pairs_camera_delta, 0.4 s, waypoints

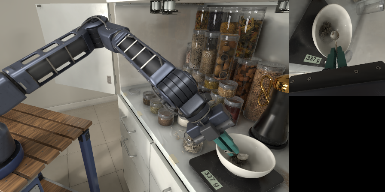R 235 144 470, 68 73 11, 67 -56 -48, 6. Camera 453, 0 -89 -46

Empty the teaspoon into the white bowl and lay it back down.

position x=+0 y=+0 z=+1 rotation rx=-2.6 ry=-0.9 rz=-1.3 grip=-6
